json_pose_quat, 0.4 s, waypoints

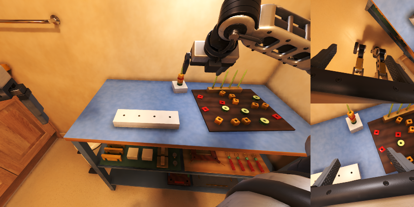R 398 -357 1070, 52 -32 -79, -53 -85 0, 106. L 397 170 1053, 0 0 -100, 0 -100 0, 110. Camera 116 -37 1258, 68 -34 -65, -44 -90 0
{"right": {"position": [0.398, -0.357, 1.070], "rotation": [0.089, 0.910, -0.261, 0.310], "gripper": 0.106}, "left": {"position": [0.397, 0.170, 1.053], "rotation": [0.000, 1.000, 0.000, 0.000], "gripper": 0.110}}

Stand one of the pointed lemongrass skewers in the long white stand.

{"right": {"position": [0.425, -0.486, 0.998], "rotation": [0.080, 0.917, -0.234, 0.314], "gripper": 0.030}, "left": {"position": [0.397, 0.169, 1.054]}}
